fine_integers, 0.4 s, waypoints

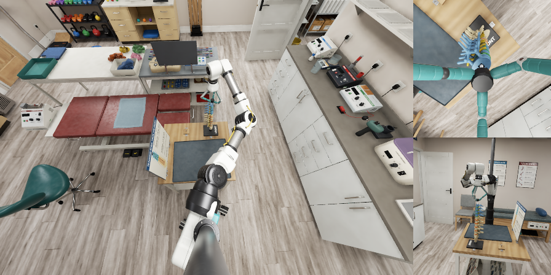R 216 -779 1219, -1 -1 -100, -78 -63 1, 24, tips 0 -17 166, 16 10 167, -16 10 167. Base. Head -69 61. Camera -6 -76 2031, 17 -44 -88, -94 -35 0
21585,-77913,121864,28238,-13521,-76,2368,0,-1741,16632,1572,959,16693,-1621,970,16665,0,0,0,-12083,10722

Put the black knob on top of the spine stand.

22298,-78167,121334,28136,-13470,-178,893,0,-974,16264,374,263,16001,-571,306,16058,16,-2,0,-12089,10721
